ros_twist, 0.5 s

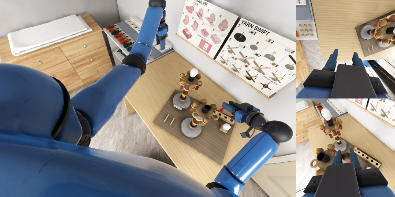R 552 -204 356, 64 51 -57, 63 -78 0, 27. L 749 253 438, 13 -11 -98, -66 -75 0, 48. Base. Camera 93 29 920, 48 23 -85, 43 -90 0

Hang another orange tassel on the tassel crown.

right_twist: {linear: {x: -0.101, y: 0.051, z: 0.051}, angular: {x: 0.00, y: 0.02, z: 0.10}}
right_gripper: {position: 0.000}
left_twist: {linear: {x: 0.000, y: 0.000, z: 0.000}, angular: {x: 0.00, y: 0.00, z: 0.00}}
left_gripper: {position: 0.048}
cmd_vel: {linear: {x: 0.000, y: 0.000}, angular: {z: 0.000}}
